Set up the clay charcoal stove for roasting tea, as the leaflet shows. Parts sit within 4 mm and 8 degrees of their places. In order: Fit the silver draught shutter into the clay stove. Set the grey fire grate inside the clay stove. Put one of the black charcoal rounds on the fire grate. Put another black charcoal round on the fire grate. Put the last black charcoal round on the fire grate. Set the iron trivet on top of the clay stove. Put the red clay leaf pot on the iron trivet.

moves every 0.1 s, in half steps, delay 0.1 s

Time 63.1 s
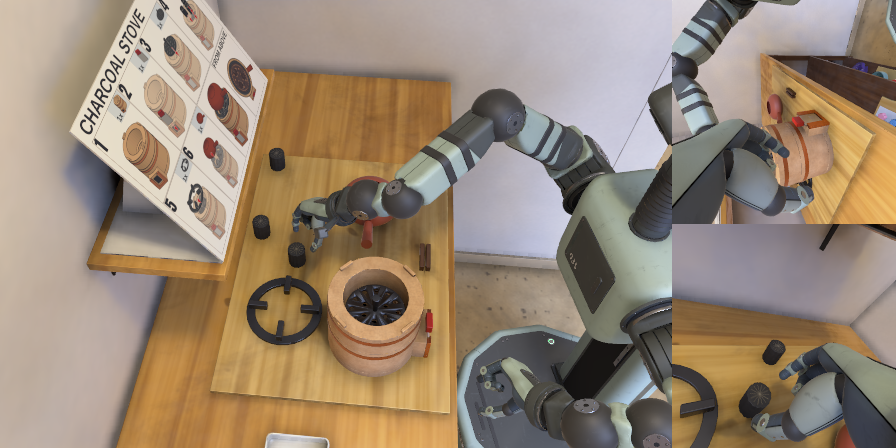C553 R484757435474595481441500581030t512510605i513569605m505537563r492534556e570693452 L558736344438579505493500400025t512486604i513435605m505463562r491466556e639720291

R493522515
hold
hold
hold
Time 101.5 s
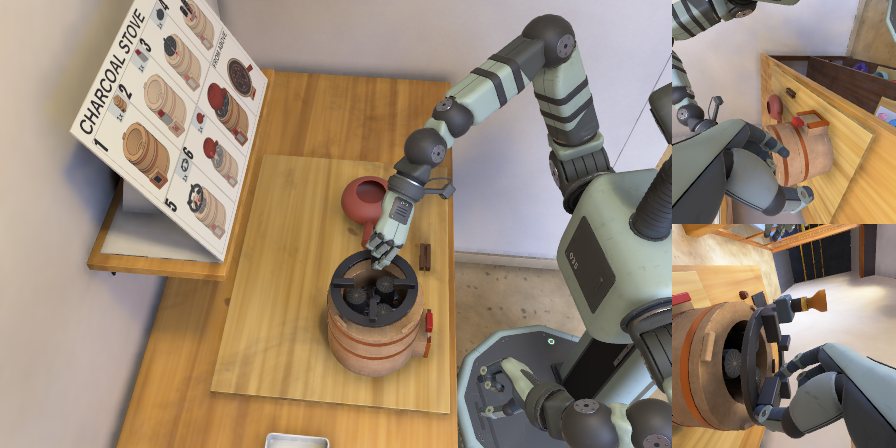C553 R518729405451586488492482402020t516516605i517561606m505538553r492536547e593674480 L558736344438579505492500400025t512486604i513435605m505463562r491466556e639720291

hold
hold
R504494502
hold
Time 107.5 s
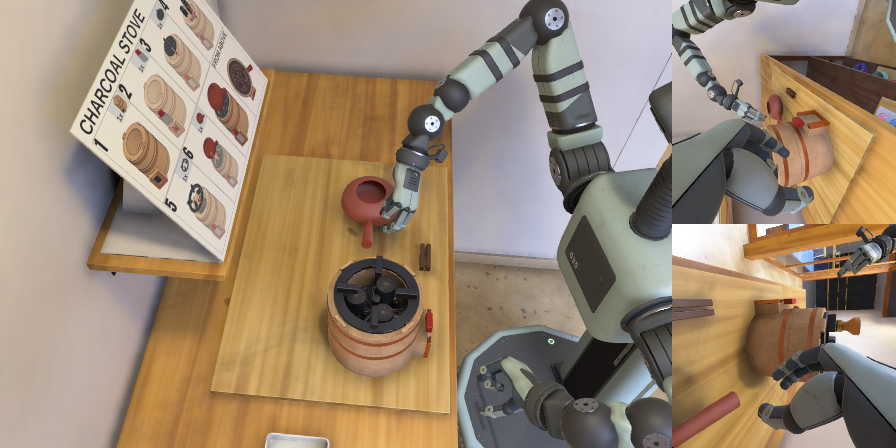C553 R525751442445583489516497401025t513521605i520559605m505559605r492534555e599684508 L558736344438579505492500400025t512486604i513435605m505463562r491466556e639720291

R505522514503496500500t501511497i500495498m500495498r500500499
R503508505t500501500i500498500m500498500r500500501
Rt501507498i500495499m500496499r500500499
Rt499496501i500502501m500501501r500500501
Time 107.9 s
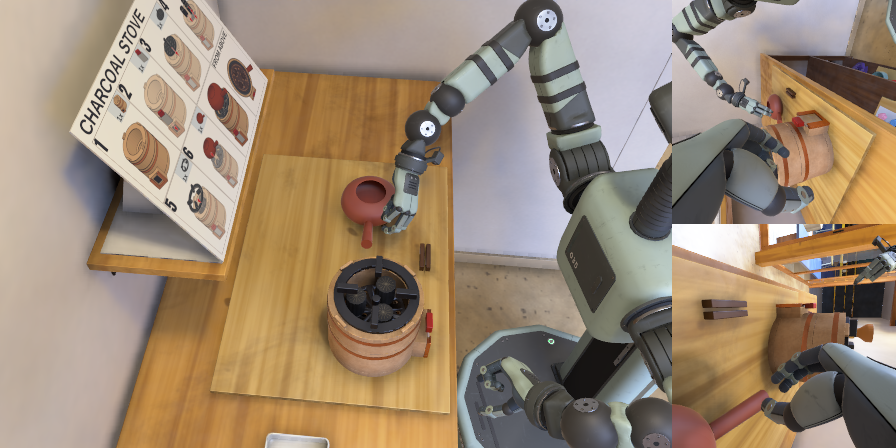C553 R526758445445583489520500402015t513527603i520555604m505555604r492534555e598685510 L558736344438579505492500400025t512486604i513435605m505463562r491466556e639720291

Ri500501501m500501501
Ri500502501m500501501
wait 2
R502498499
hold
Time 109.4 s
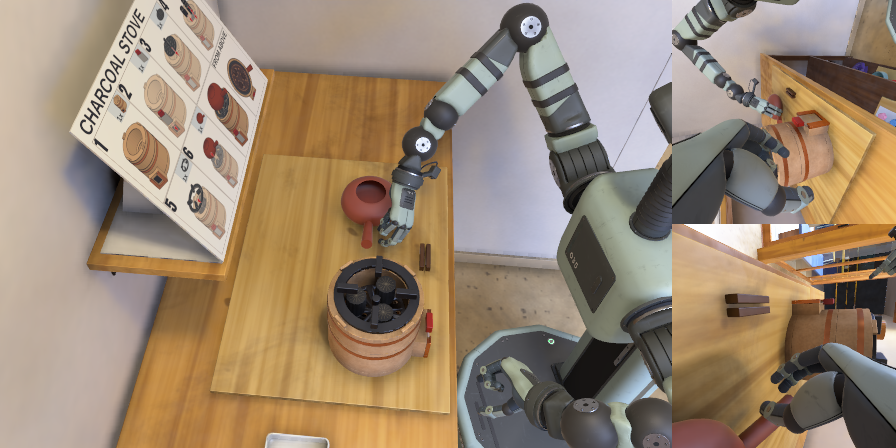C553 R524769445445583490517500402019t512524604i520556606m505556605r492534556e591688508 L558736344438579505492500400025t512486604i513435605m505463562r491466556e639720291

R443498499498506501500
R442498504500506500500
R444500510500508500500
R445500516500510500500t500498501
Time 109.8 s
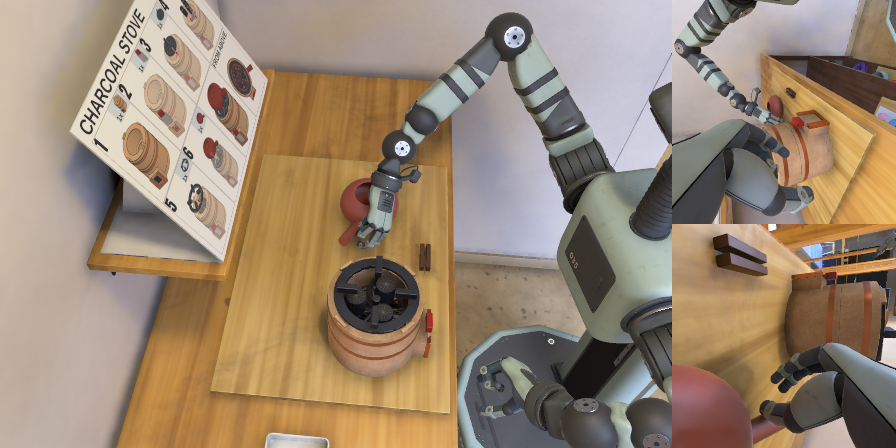C553 R512769445445583492514500401019t513524604i520556606m505556605r492534556e583691504 L558736344438579505493500400025t512486604i513435605m505463562r491466556e639720291

R447498522500510500500
R450498530501512502500
R455498537498512501500t499498500
R459500543498512501500
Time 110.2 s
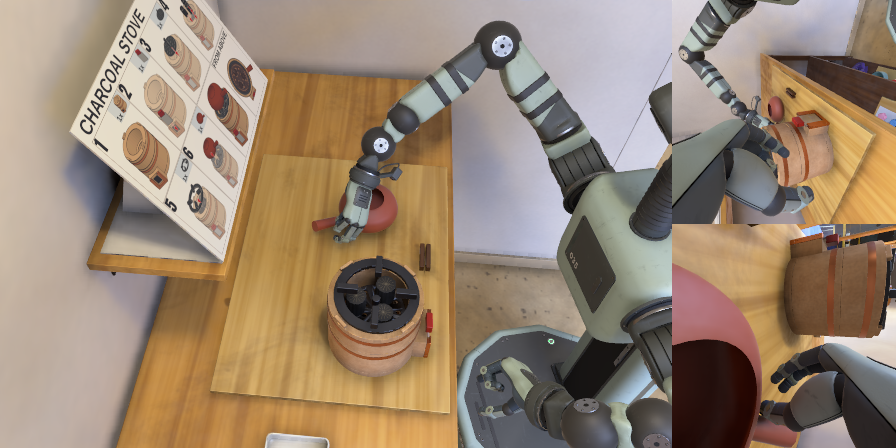C553 R501769449445583497507500400019t513523605i520556606m505556605r492534556e579693502 L558736344438579505493500400025t512486604i513435605m505463562r491466556e639720291

R464500547500512500500
R470500551500512500500e495516513
R476500553500512500500e500516517
R483498556501512502500e505512518
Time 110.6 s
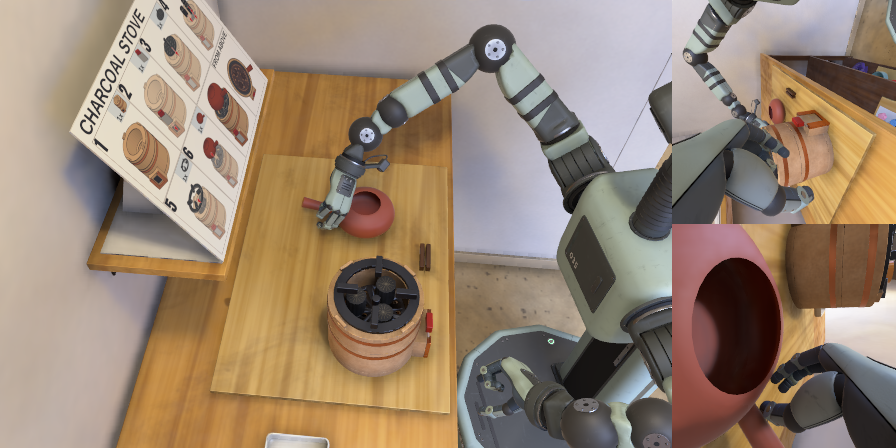C553 R493769459445583501498500400019t512523604i520556606m505556605r492534556e577696504 L558736344438579505492500400025t512486604i513435605m505463562r491466556e639720291

R490498558501512502500
R497498558500512500500
R504498558500512500500
R508494553500510500500t500495500i500503500m500503500
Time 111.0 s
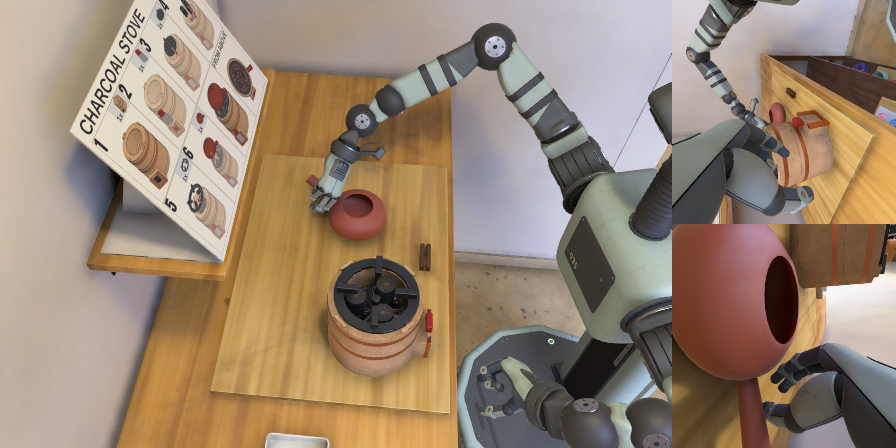C553 R490769471445583506489500401020t512523604i520556606m505556605r492534556e579698508 L558736344438579505492500400025t512486604i513435605m505463562r491466556e639720291

R509486545500508500500t500491500i500506500m500506500
R508470529498508497500t501491500
R505450511494512492500t501493500
R504446502490518482500t501498500
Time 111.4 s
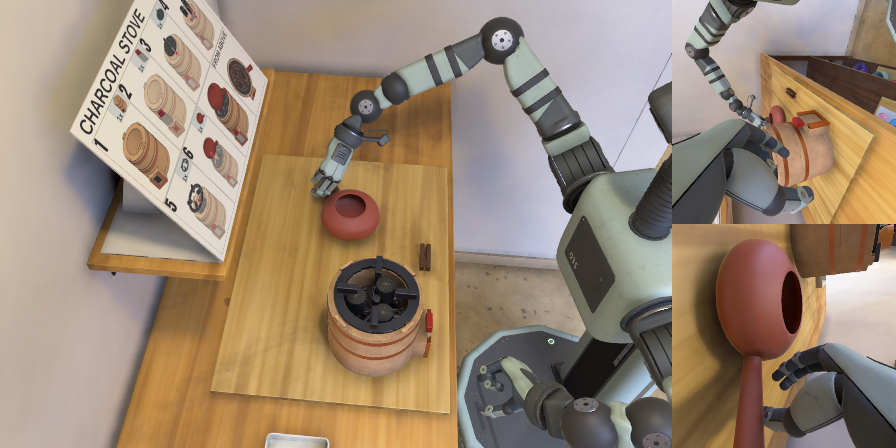C553 R491767480446584509483500402031t512516605i520561606m505560605r492534556e583697512 L558736345438579505492500400025t512486604i513435605m505463562r491466556e639720291

R511464502485528471500t500502500
R516484506479536463500t500503500
R519494509477540460500
R517498510477540460500
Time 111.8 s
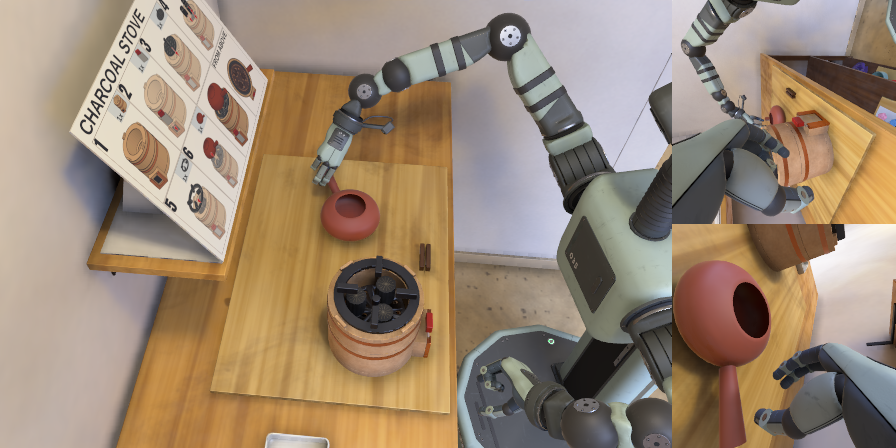C553 R494759481464593508464494407033t513515605i520562606m505562606r492534556e585695511 L558736344438579505492500400025t512486604i513435605m505463562r491466556e639720291

R520502511477540460500t500501500
R520502511477538460500
R520502511477538460500
R517500510479536466500
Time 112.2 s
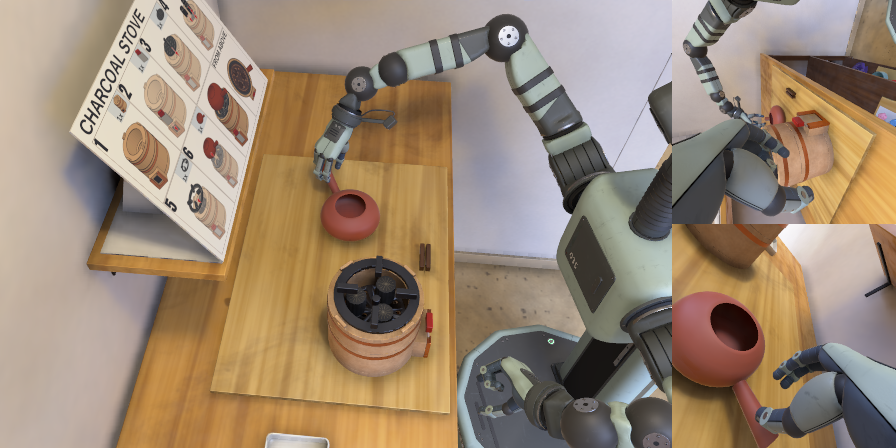C553 R498760482494600497438494422032t513517605i520562606m505562606r492534556e584696512 L558736344438579505492500400025t512486604i513435605m505463562r491466556e639720291

R514500510483528473500
R509500506489518481500
R506500501496508491500
hold
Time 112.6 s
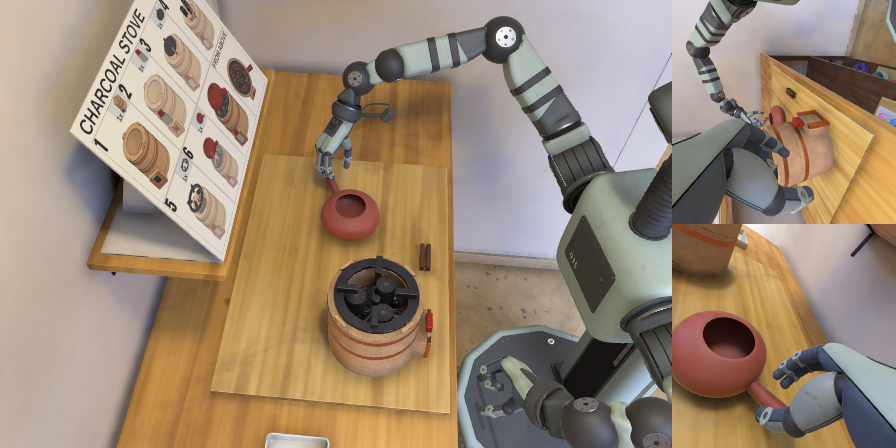C553 R502760484513598484423500437032t513517605i520562606m505562606r492534556e584698513 L558736345438579505492500400025t512486604i513435605m505463562r491466556e639720291

hold
hold
R496504498500510500500
R491512494498522501500
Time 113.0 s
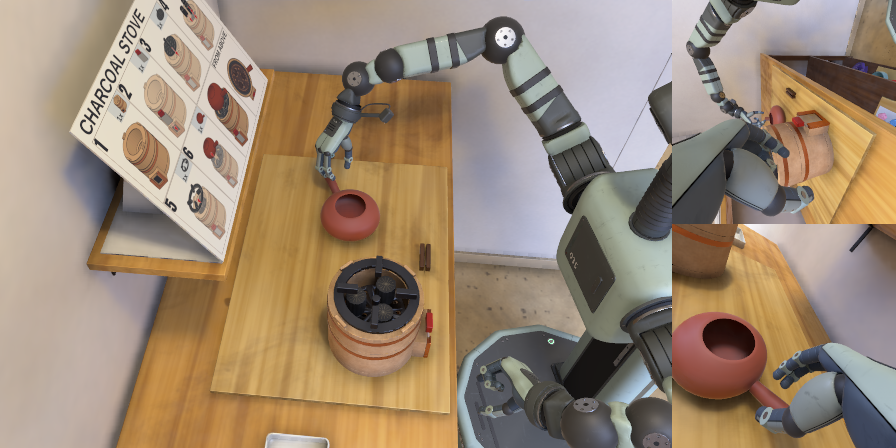C553 R502760484514598484422501437032t513517605i520562606m505562606r492534556e584698513 L558736344438579505492500400025t512486604i513435605m505463562r491466556e639720291

R489520491500528503500
R490526490501528502500
R496532491500518500500
R501536492
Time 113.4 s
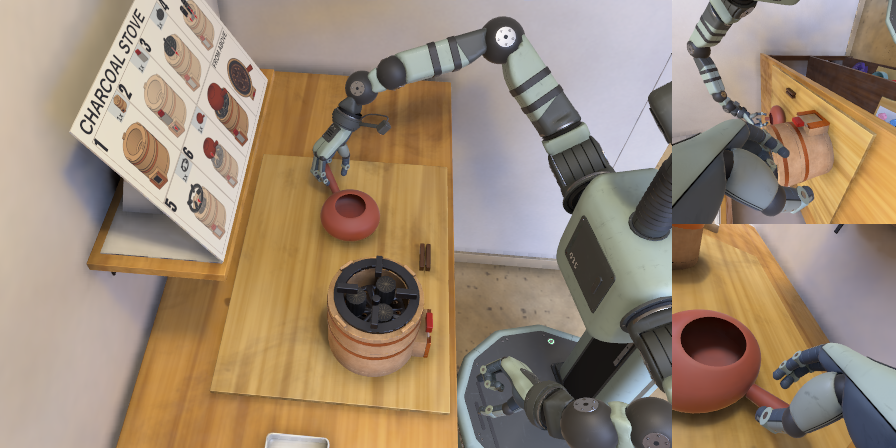C553 R499764482510598481412500452032t513517605i520562606m505562606r492534556e584699514 L558736345438579505492500400025t512486604i513435605m505463562r491466556e639720291

R503532493
R505526494e493516507
R505514497
hold
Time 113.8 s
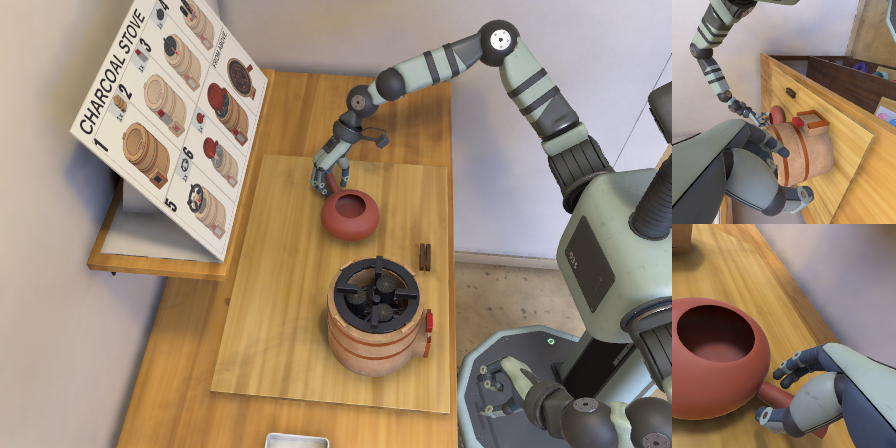C553 R499771480510598481411500455032t513517605i520562606m505562606r492534556e582702515 L558736344438579505492500400025t512486604i513435605m505463562r491466556e639720291

hold
hold
hold
hold
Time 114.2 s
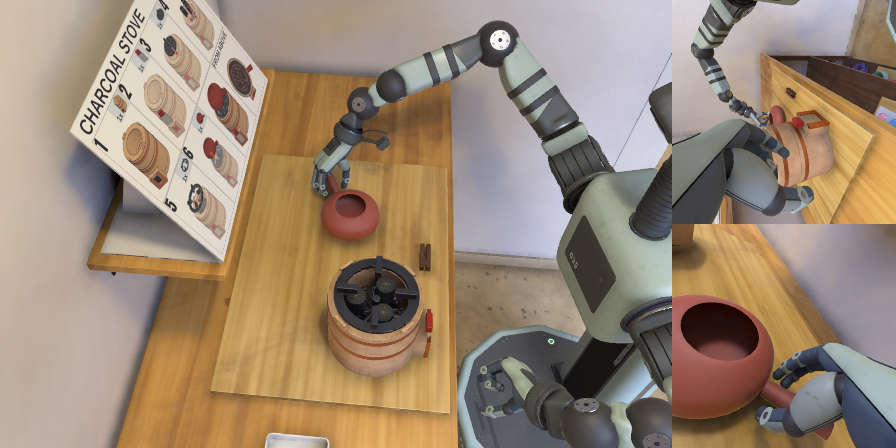C553 R499772480510598481411500455032t513517605i520562606m505562606r492534555e582702515 L558736344438579505492500400025t512486604i513435605m505463562r491466556e639720291

R501500502
R501502502
hold
Rr499500500
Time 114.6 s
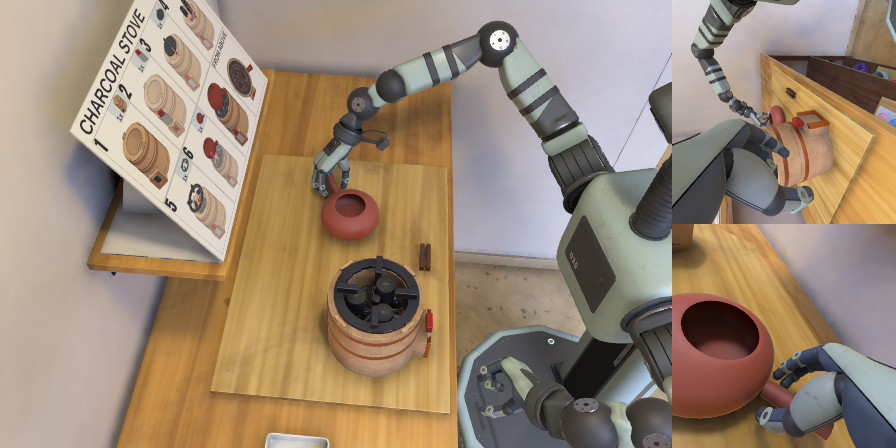C553 R499772480510598481411500455032t513517605i520562606m505562606r492534555e582702515 L558736344438579505492500400025t512486604i513435605m505463562r491466556e639720291

hold
hold
R503498500
R504496499t500502500i500497500m500498500
Rt500505500i500493500m500494500r501500500
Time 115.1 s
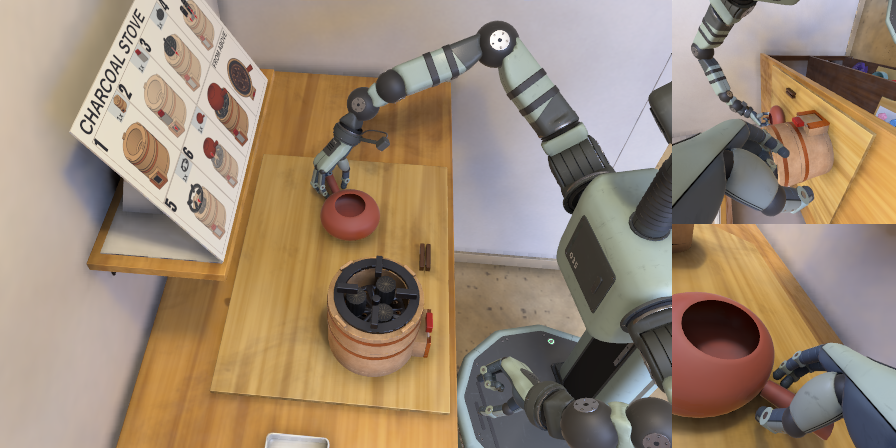C553 R499772480510598481411500455032t513517605i520562606m505562606r491534555e582702515 L558736344438579505492500400025t512486604i513435605m505463562r491466556e639720291

Rt500508500i500490500m500491500
Rt500511500i500493500m500489500
Rt500510500i500493500m500494500
Rt500500499i500497499m500499499
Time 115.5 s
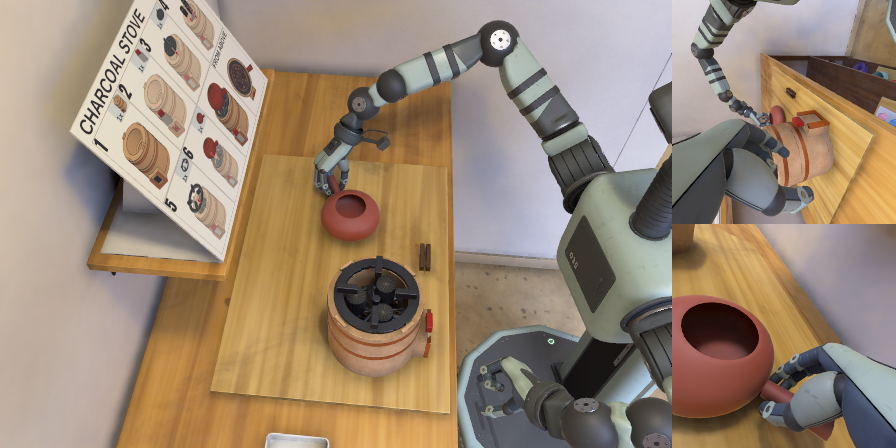C553 R499772480510598481411500455017t513524605i520554606m505552606r492534555e583702515 L558736344438579505492500400025t512486604i513435605m505463562r491466556e639720291

Rt501509496i499492497m500496497r500500499
Rt502518493i498488495m500492495r500500498
Rt502525490i498486495m499489495r500500498
Rm499491496r500500498
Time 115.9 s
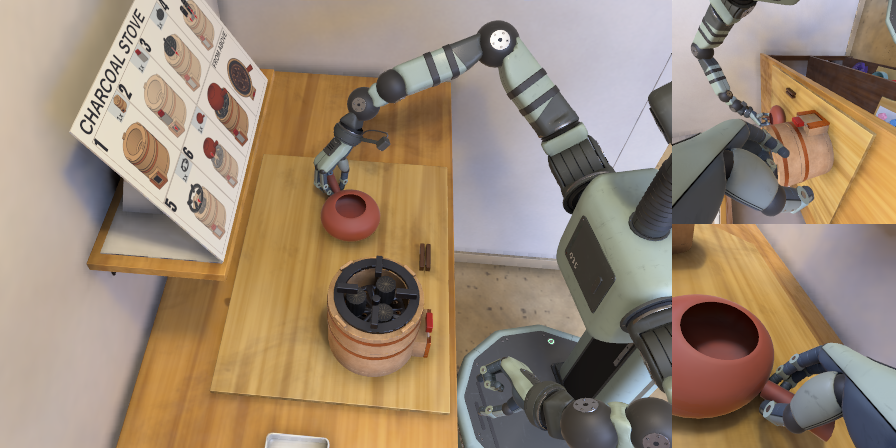C553 R499772480510598481411500455014t513524604i520552605m505550604r492534553e582702515 L558736344438579505492500400025t512486604i513435605m505463562r491466556e639720291

Rr500500498
Rr500500498
Ri497486495r500500498
Rt502517495i497489497m500495498r500500498
Rt502516495r500500498
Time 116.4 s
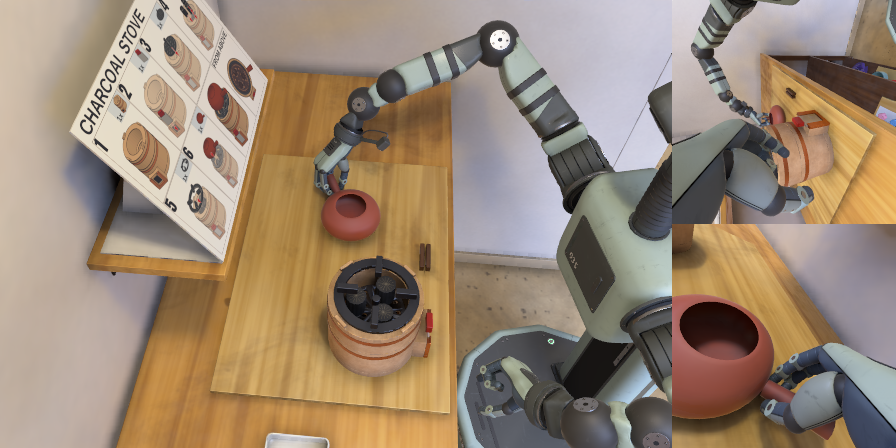C553 R499772480510598481411500455014t513525604i521552605m505550604r492534551e583702515 L558736345438579505492500400025t512486604i513435605m505463562r491466556e639720291

R502496499r500500498
R502496499r500501498
hold
hold
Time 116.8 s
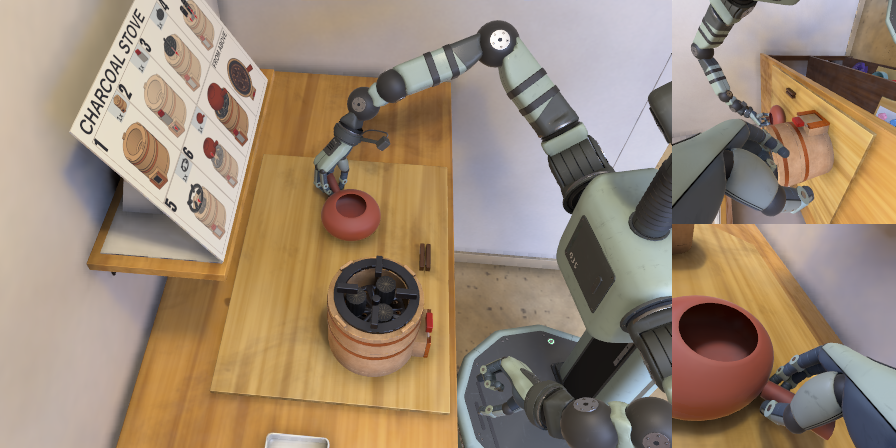C553 R499772480510598481411500455014t512524604i519552606m505551605r492535548e582702515 L558736345438579505492500400025t512486604i513435605m505463562r491466556e639720291

hold
Ri499490496r499501499
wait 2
R503480500494500499500
R503462500489500495500
R505444494485504493500
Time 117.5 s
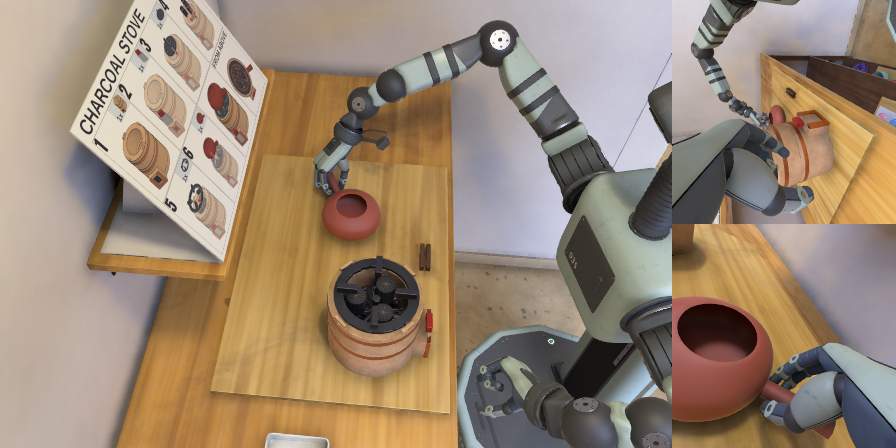C553 R499771480510597479411500455014t512524604i520552605m505551605r491536547e583702515 L558736344438579505492500400025t512486604i513435605m505463562r491466556e639720291

R509430484485510493500t503520493i498489496m500494497
R514414471490518497500t504523492i498488496m500493497
R521408456496524498500t504525490i498486495m500492496
R525406448497526500500
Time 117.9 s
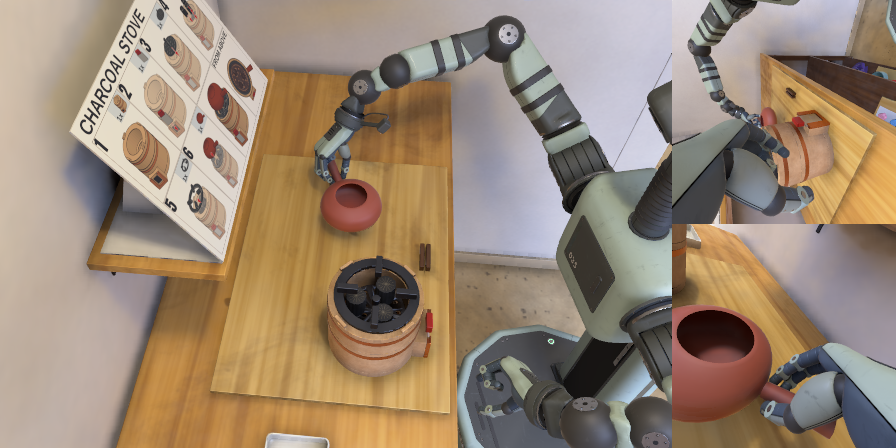C553 R501757477512595470408500461014t512524604i520552605m505550605r491536546e586698515 L558736345439579505492500400025t512486604i513435605m505463562r491466556e639720291

R527410444497528500500
R528414439498530501500
R531420432500530500500
R532426427500530500500
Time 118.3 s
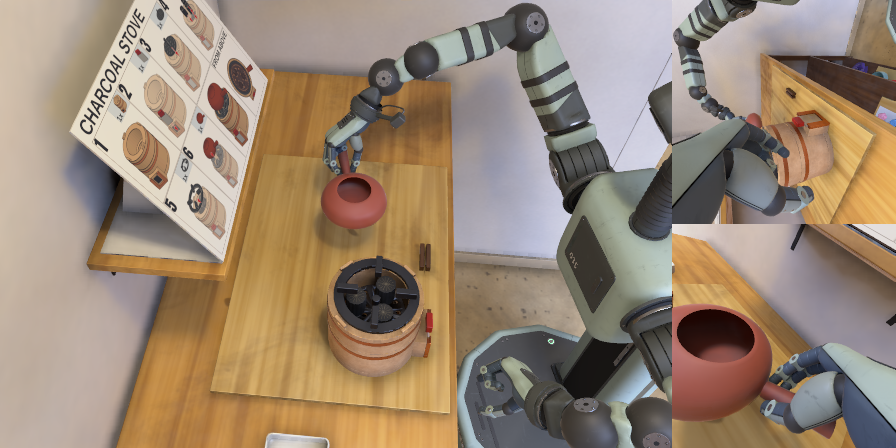C553 R506739465506594467402499480014t512524604i520552606m505550605r491536546e594688511 L558736345438579505492500400025t512486604i513435605m505463562r491466556e639720291

R535432422498530501500e517458451
R536440416498530501500e506470452
R539448412498530501500e492478450
R539462409498532501500e481482445
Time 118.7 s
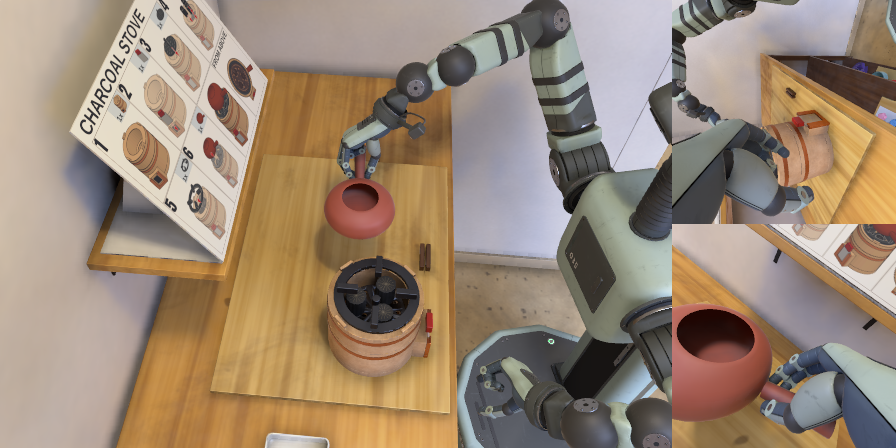C553 R512725448499594467400499502014t512524604i520552606m505550605r491536546e598680501 L558736344438579505492500400025t512486604i513435605m505463562r491466556e639720291

R541472405498532501500e476482434
R543488404498532501500e483478419
R543498404497530502500
R538508415497526502500
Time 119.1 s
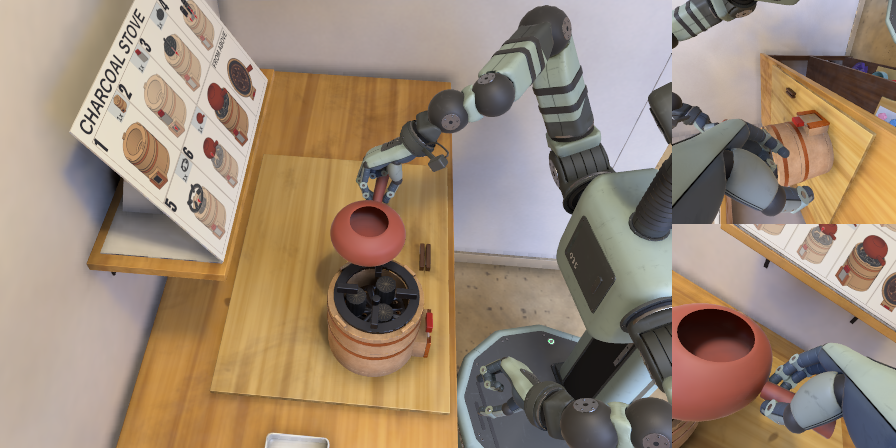C553 R520720428491594468403499525014t512524604i520552606m505550605r491536546e594675487 L558736344439579505493500400025t512486604i513435605m505463562r491466556e639720291

R533514428497522500500
R523514450497518500500
R515510470498512501500
R508504487
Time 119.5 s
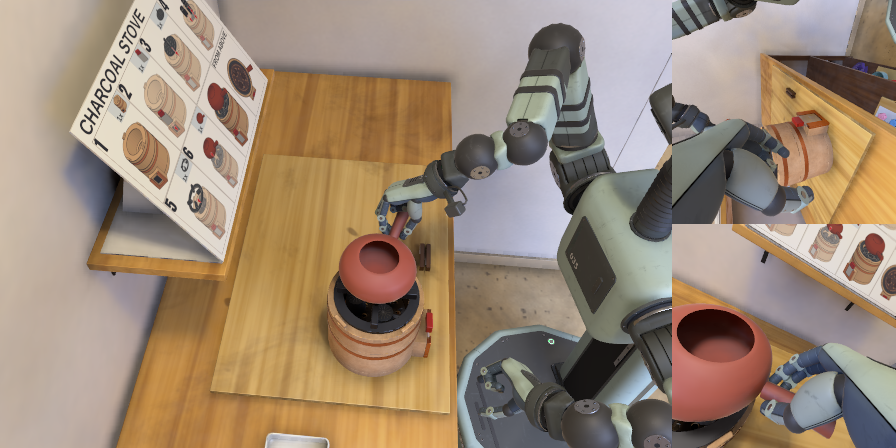C553 R526723412486594470409499540014t512524604i520552606m505550605r491536546e595672470 L558736344438579505493500400025t512486604i513435605m505463562r491466556e639720291

Rt505524490m500492497
hold
hold
hold
